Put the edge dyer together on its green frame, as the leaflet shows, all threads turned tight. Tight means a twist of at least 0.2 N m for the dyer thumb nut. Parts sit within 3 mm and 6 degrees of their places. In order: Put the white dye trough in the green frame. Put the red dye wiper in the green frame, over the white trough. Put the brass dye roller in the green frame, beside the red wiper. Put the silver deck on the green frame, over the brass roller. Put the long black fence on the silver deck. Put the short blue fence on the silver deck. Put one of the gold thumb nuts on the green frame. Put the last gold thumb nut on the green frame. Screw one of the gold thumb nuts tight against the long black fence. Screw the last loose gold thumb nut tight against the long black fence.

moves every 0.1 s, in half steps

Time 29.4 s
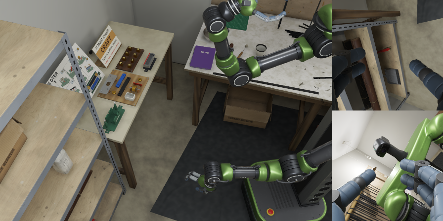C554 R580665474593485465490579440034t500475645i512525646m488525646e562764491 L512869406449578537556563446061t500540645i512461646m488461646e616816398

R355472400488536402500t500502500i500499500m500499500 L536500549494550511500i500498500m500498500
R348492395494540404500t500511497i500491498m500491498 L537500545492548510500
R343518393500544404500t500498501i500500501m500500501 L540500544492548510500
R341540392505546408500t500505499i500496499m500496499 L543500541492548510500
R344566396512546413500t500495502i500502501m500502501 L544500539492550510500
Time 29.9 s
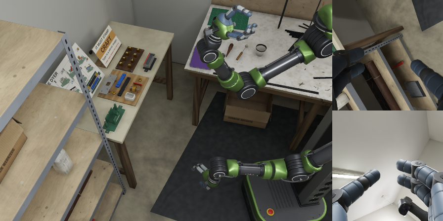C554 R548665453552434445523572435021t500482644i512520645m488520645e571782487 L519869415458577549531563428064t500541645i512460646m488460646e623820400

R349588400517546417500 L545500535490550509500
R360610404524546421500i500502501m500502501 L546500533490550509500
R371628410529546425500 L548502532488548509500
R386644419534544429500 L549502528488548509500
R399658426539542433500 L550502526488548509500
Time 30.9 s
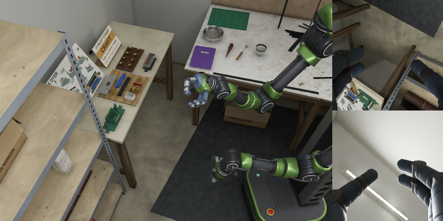C554 R504725423454468417553565445027t500478645i512521646m488521646e597810486 L539869425485582555470549418064t500541645i512460646m488460646e637826402

R486704474554524449500 L550500509482548509500
R502706484556522450500 L551500505482546509500
R513706492555518452500 L549498505482546509500
R527704501557516452500 L548500502482546509500
R538702512557512454500 L547498500480546508500
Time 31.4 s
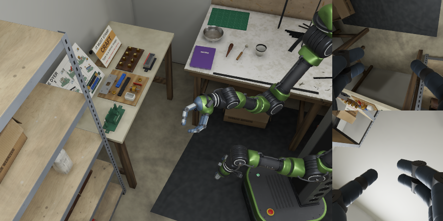C554 R504767421440517422568562461027t500478645i512521646m488521646e611819489 L549869426496588547442536427064t500541645i512460646m488460646e645828402

R550698520558510455500 L546498497480546508500
R563696527558508455500 L544496495478546509500
R573690534558504457500 L545496493478546509500
R583684542560502458500 L542494489478544509500
R593678550560500458500 L541492487478544509500
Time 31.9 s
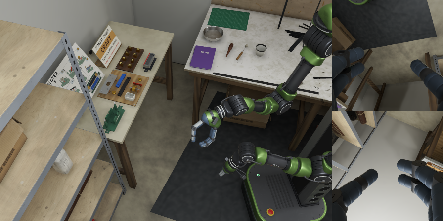C554 R518806427449562440584550480027t500478645i512521646m488521646e623825494 L557868424503594533419522445064t500541645i512460646m488460646e652829402

R599672556560498456500 L539490486476544508500
R607666563560494456500 L538490484475544510500
R616656569560492456500 L536488483475542510500
R623648578560490456500 L535488480473542510500
R626638581558488455500 L532484482473540510500
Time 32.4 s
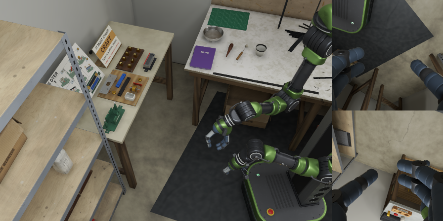C554 R540839441475592471596527500027t500478645i512521646m488521646e635829499 L564866420504599515405509469064t500541645i512460646m488460646e660830401

R621622579555486458500 L528484482475538510500
R608602572548486462500 L523486483478534509500
R586576558539488469500 L518488485483526507500
R565552544528492476500 L512492489488518504500
R539530527518496485500 L508496494493510502500
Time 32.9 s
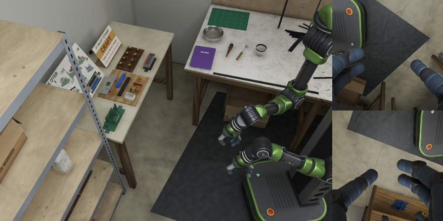C554 R559856454498600498599502513027t500478645i512521646m488521646e644830504 L568863417501600501401501487064t500541645i512460646m488460646e666830400

R521516514509498493500
R507506505
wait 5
L502502501
hold
hold
B501500499
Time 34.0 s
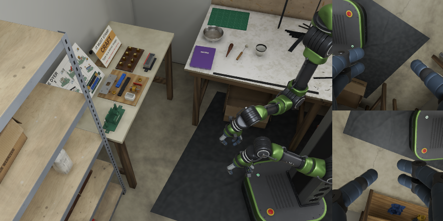C554 R561858455500600500599500513027t500478645i512521646m488521646e644830505 L568863417500600500401500489064t500541645i512460646m488460646e666830400

B505498498
B511496495
B518493493
B523492490
B529489488
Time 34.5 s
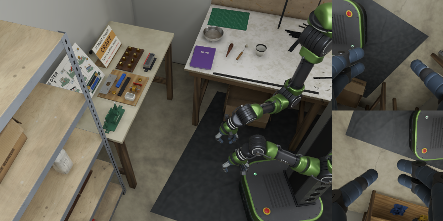C554 R554857459500600500599500511027t500478645i512521646m488521646e639830507 L561863420500600500400500491064t500541645i512460646m488460646e659830401

B534487485
B540485483
B544484481
B548482479
B552480477
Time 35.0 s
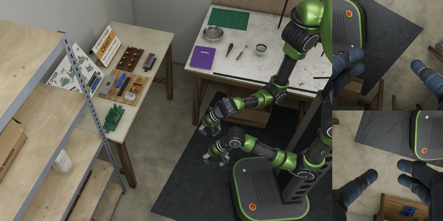C554 R533857472500600500600500505027t500478645i512521646m488521646e620830514 L537863433500600500400500497064t500541645i512460646m488460646e634830408

B556478475
B559477474
B562476473
B564475472
B566474471
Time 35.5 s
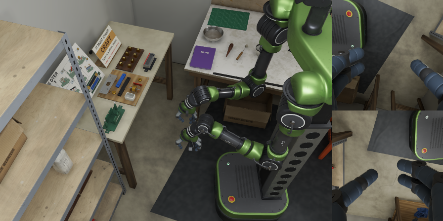C554 R503857494500600500600500496027t500478645i512521646m488521646e594830528 L504863455500600500400500506064t500541645i512460646m488460646e597830420

B567474470
B568474470
B568474470
B567474471
B566474471
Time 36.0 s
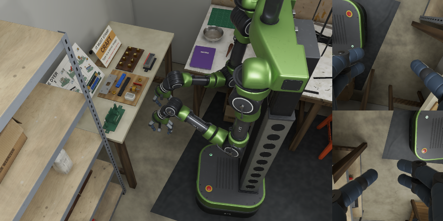C554 R472858522500600500599500485027t500478645i512521646m488521646e566830546 L468863483501600500401501517064t500541645i512460646m488460646e558830439

B565475472
B563476472
B561477473
B558478475
B554479477
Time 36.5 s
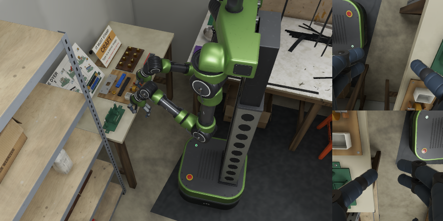C554 R446858550500600500597500475027t500478645i512521646m488521646e542830565 L439863512501600500404501526064t500541645i512460646m488460646e523830459

B550481478
B546482480
B541485482
B536486484
B531489486
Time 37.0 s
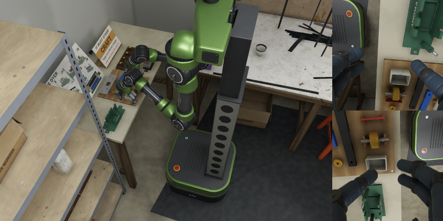C554 R430858570500600500595500469027t500478645i512521646m488521646e526830580 L421863533501600500405501533064t500541645i512460646m488460646e500830476

B526490489
B520493492
B513495494
B507497496
hold
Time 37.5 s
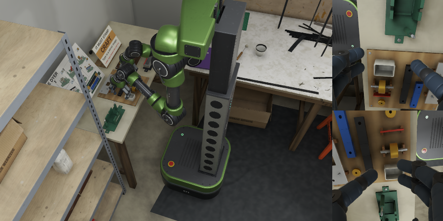C554 R421858582501600500594499466027t500478645i512521646m488521646e521830587 L411863545501600500407501536064t500541645i512460646m488460646e492830482

hold
hold
hold
hold
hold
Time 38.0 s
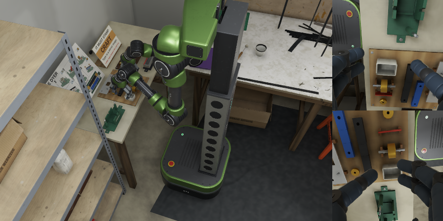C554 R423858581500600500594500466027t500478645i512521646m488521646e521830587 L412863544501600500407500536064t500541645i512460646m488460646e492830482

hold
hold
hold
hold
hold
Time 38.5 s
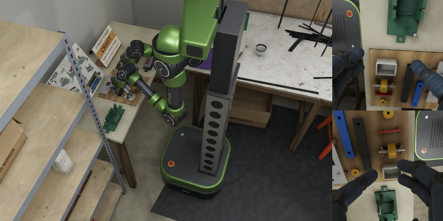C554 R423858581500600500594500466027t500478645i512521646m488521646e521830587 L412863544500600500407500536064t500541645i512460646m488460646e492830482

R503518497
R508538494
R512572489500498500500
R515594488
R512594489
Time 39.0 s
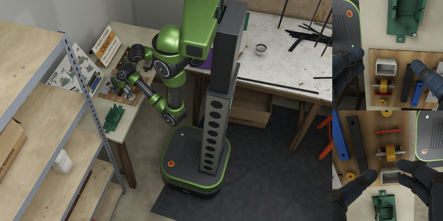C554 R424866580500600500594500467027t500478645i512521646m488521646e525830587 L412863544501600500407500536064t500541645i512460646m488460646e492830482

R512578491500498500500
R506548494
R506526496
hold
hold
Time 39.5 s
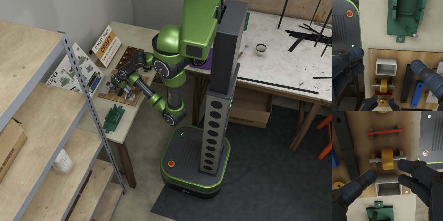C554 R425877579501600500595500467027t500478645i512521646m488521646e527830588 L412863544501600500407500536064t500541645i512460646m488460646e492830482

hold
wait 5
R503512499
R504524499499500502500
R504538499
R503544499
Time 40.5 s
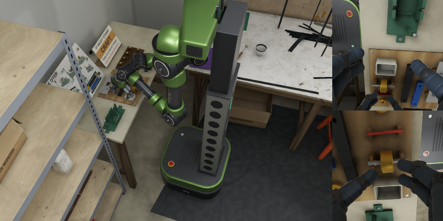C554 R425880579500600500595500468027t500478645i512521646m488521646e528830588 L412863544501600500407500536064t500541645i512460646m488460646e492830482

R502544501
R502540501
R502528501
hold
hold
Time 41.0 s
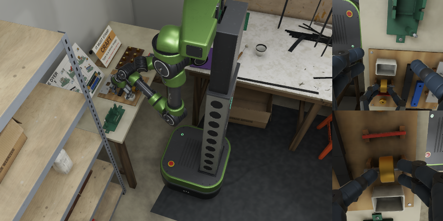C554 R425886579500600500595500467027t500478645i512521646m488521646e529830588 L412863544501600500407500536064t500541645i512460646m488460646e492830482

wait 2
Rt500505500i500496500m500496500
hold
Ri500496500m500496500
Rt500505500i500496500m500496500
Rt500499500i500496500m500496500
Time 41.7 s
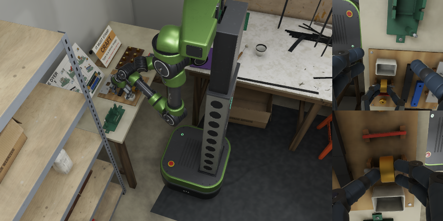C554 R425886579500600500595500467018t500482646i512517647m488517647e529830588 L412863544501600500407500536064t500541645i512460646m488460646e492830482

Rt500499500i500495500m500495500
Rt500504498i500498499m500498499
Rt500512496i500495498m500495498
Rt500518493i500491496m500491496
Rt500517493i500489496m500489496
R504490499 L504506506
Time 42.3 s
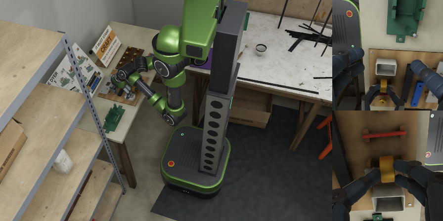C554 R425887579500600500595500467015t500484645i512516646m488516646e528830588 L412863544501600500407501536064t500541645i512460646m488460646e492830482

R505470504500502500500t500515494 L509514516
R515454524500508500500i500488495m500488495 L515530535
R527446561500520500500 L522548557502500501500
R545450595502530501500 L526564575504498499500
R556458618502538501500 L531572585
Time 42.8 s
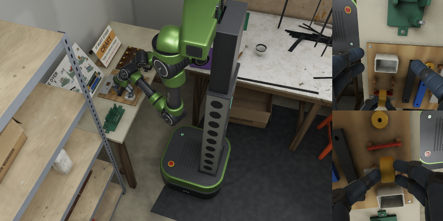C554 R428879587500600500592500460015t500484645i512516646m488516646e532830588 L414869551501600500407500536064t500541645i512460646m488460646e491830483

R561462628500542500500 L528568578
R561466632500544500500 L523558561
R561468632501544498500 L516542538
R560468630503542499500 L509524518502500501500
R556472618503538499500 L506510506
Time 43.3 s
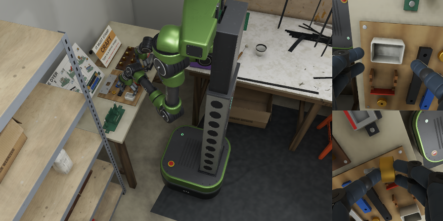C554 R439873610500600499578500437015t500484645i512516646m488516646e539829586 L418879563501600501406500535064t500541645i512460646m488460646e488830487

R547478595502532501500
R533484567502522501500
hold
hold
R503498503
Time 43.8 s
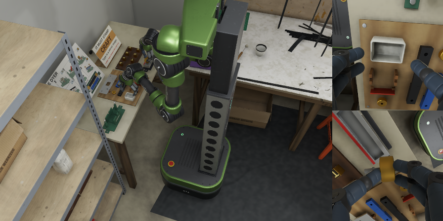C554 R446869626499600500566500425015t500484645i512516646m488516646e540829584 L419880564501600502406500535064t500541645i512460646m488460646e488830487

hold
hold
hold
L501512498
L501526496
L501538496
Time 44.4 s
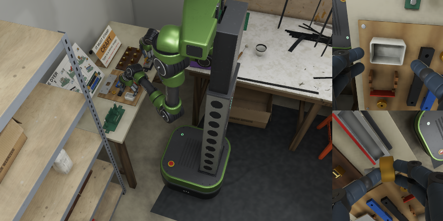C554 R446869626500600500566500425015t500484645i512516646m488516646e540829584 L418882563501600502406500535064t500541645i512460646m488460646e488830487

L503544497
L503544499
L503540499
L503528499
hold
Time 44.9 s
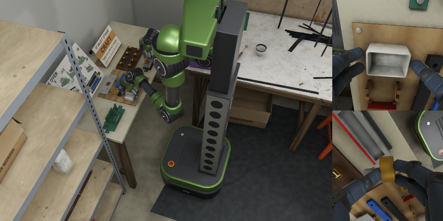C554 R446869626500600500566501425015t500484645i512516646m488516646e540829584 L419890563501600502406500535064t500541645i512460646m488460646e488830487

hold
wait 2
Lt500495500i500505500m500505500
hold
Lt500495500i500505500m500505500
Rt500514495i500487495m500487495 Lt500495500i500505500m500505500
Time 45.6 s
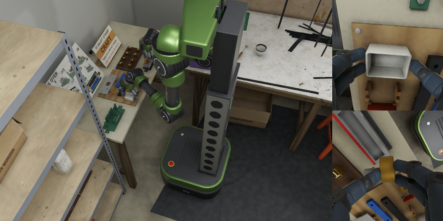C554 R446869626500600500566500425015t500484645i512516646m488516646e540829584 L419890563501600502406500535056t500537645i512464646m488464646e488830487

Lt500500501i500500501m500501500
Lt500492498i500506499m500506499
Lt500483496i500512498m500512498
Lt500476493i500518496m500517496
L503490499t500479494
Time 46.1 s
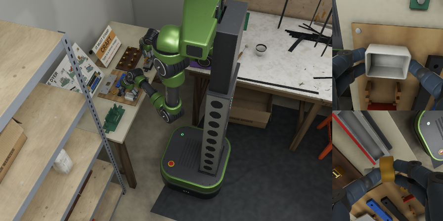C554 R446869626500600500566500425015t500484645i512516646m488516646e540829584 L419890563501600502406500535052t500534645i512465647m488465646e488830487

L503472499t500478494i500519496m500519496
L499440496500494500500t500479495
L495406490500488500500
L485390471500466500500
L472396448500440500500
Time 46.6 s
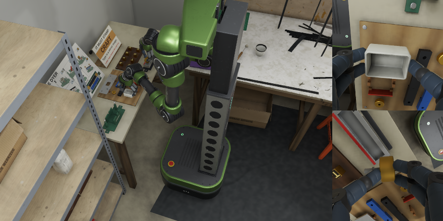C554 R446869626500600500566500425015t500484645i512516646m488516646e540829584 L418880562501600502405500531052t500534645i512465647m488465646e488830487

L461424425501414498500
L451458410500396500500
L448484403500388500500
L444498400498384499500
L444502400498382499500
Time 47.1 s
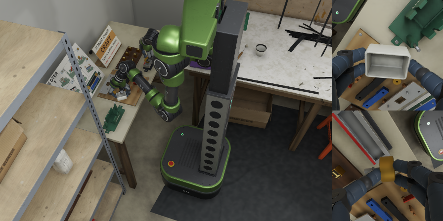C554 R446869626500600500566500425015t500484645i512516646m488516646e540829584 L408868546500600503407501464052t500534645i512465647m488465646e485830489

L444504400497382501500
L446510402497388501500
L450518408497396501500
L460528426498418499500
L477540451498446499500
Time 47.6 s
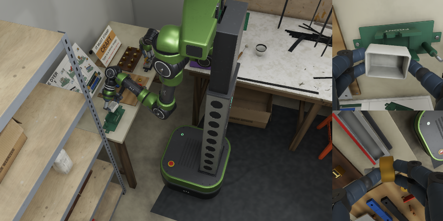C554 R446869626500600500566501425015t500484645i512516646m488516646e540829584 L398870527498600502456501410052t500534645i512465647m488465646e478829493

L490540475498472499500
hold
hold
hold
hold
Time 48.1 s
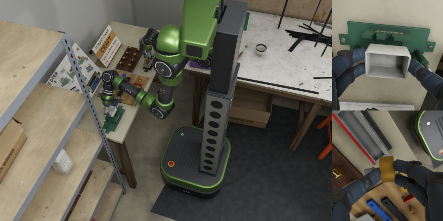C554 R446869626500600500566501425015t500484645i512516646m488516646e540829584 L396875524498600501467500406052t500534645i512465647m488465646e476829493

hold
L503512499499500504500
L503524499500500506500
L505544498499500510500
L507554498499500510500
L507554498499500510500
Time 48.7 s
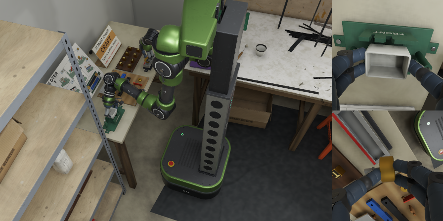C554 R446869626500600500566500425015t500484645i512516646m488516646e540829584 L396881524494600500467498406052t500534645i512465647m488465646e478829492

L505546498499500510500
L503534499
L503524499
L503516499
L504510499
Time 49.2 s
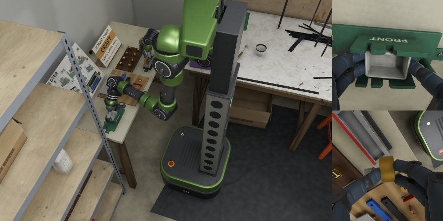C554 R446869626500600500566501425015t500484645i512516646m488516646e540829584 L396888524490599499467496406052t500534645i512465647m488465646e480829491

L504506499
L506504500
L506502500
hold
L502502501502500494500
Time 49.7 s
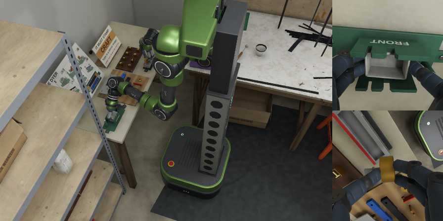C554 R446869626500600500566500425015t500484645i512516646m488516646e540829584 L397889524490599499467496406052t500534645i512465647m488465646e480829491

L500504500502500488500
L498506499504500482500
L496508499504500482500
L497508497503500486500
L499508497
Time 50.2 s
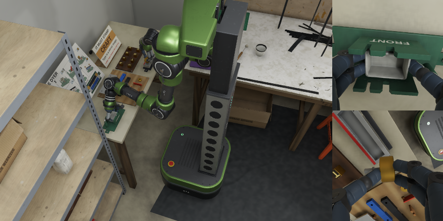C554 R446869626500600500566501425015t500484645i512516646m488516646e540829584 L396890524499600501467501406052t500534645i512465647m488465646e477829493

hold
Rt500513495m500487494
hold
hold
Lt500489498i500510498m500510498
